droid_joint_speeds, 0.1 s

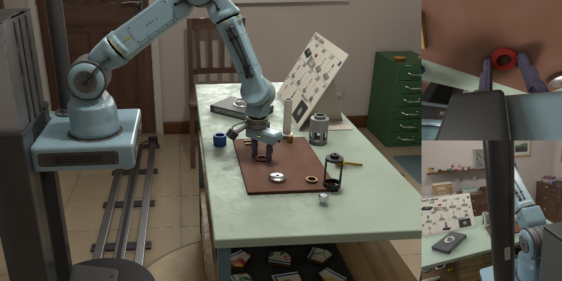R joints 1 48 -13 108 15 30 -81, 544 -89 23, 0 0 -100, 68 -73 0, 41. Torso joints 538. Base. Camera 328 -1369 612, 6 92 -39, 100 -7 -1

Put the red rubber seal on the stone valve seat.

[-0.05, -0.17, -0.07, 0.03, -0.11, 0.16, 0.01, 0.44, 0.001, 0.000, 0.000, 0.00]
